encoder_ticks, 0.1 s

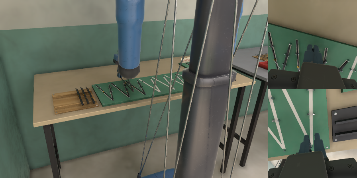R joints 22 -13 124 0 -111 -22, 325 -316 42, 0 -1 -100, 0 -100 1, 13. L joints -17 12 96 -11 -109 16, 492 127 46, 3 17 -98, 3 -98 -17, 3. Torso joints 697. Base. Camera -701 511 547, 84 -33 -43, -37 -93 0
2299,1899,3458,2045,789,1795,13,1851,2183,3144,1928,807,2225,3,697,0,0,2048

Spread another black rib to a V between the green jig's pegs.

2299,1900,3457,2045,789,1795,13,1850,2184,3142,1927,807,2225,0,697,0,-48,2048
